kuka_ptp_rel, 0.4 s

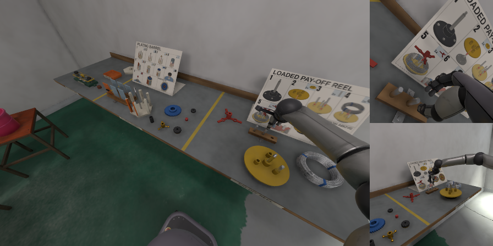R joints 103 24 69 65 75 62 -117, 675 -108 89, -1 0 -100, 97 -26 -1, 24, tips 12 21 105, 20 58 105, 6 58 106, -8 34 55. Torso joints 717. Base. Head 32 48. Camera 119 40 549, 57 35 -74, 52 -85 0

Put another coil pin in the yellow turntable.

PTP_REL {A1 -0.13, A2 -0.22, A3 0.00, A4 -0.40, A5 0.07, A6 -0.08, A7 -0.16}
GRIP(24.5)
